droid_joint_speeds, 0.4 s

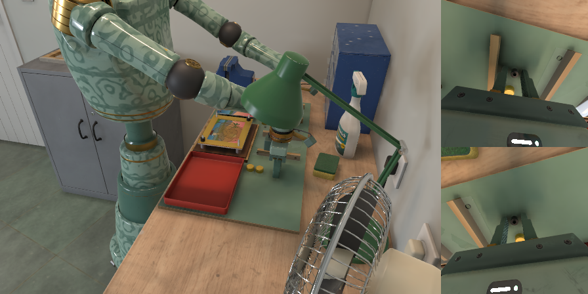R joints 67 12 -95 46 102 -79 59, 535 -143 904, -2 1 -100, 0 -100 -1, 28. L joints 54 13 -61 50 79 -94 60, 533 155 905, 0 -1 -100, 0 -100 1, 28. Torso joints 485. Base. Camera 584 -968 1534, -22 80 -56, 97 26 -1

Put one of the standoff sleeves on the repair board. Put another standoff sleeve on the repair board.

[0.05, 0.08, 0.00, 0.17, 0.01, -0.06, 0.11, 0.75, 0.00, 0.05, 0.01, 0.14, 0.05, -0.10, 0.10, 0.75, 0.000, 0.000, 0.000, 0.000]
